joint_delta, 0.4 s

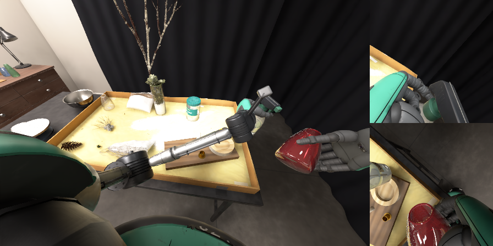R joints 26 71 -14 121 100 -90 114, 372 -206 304, -11 88 -47, 27 -43 -86, 68, tips 15 6 125, 21 87 125, 4 91 126, -12 89 122, -28 85 109. L joints 35 7 -53 105 -17 -63 128, 535 -124 299, 54 -78 -31, -81 -58 5, 34, tips 14 -12 124, 16 -77 125, 6 -45 63, -10 -43 56, -22 -42 51. Torso joints 433. Base. Head 20 44. Camera 79 28 592, 67 25 -70, 34 -94 0

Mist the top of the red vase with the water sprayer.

R499501501501501500500485t500523498i499487500m500492500r500496500l500500500 L500501500502499499500486t504483498i500517497m500500500r500500500l500500500 B500500500
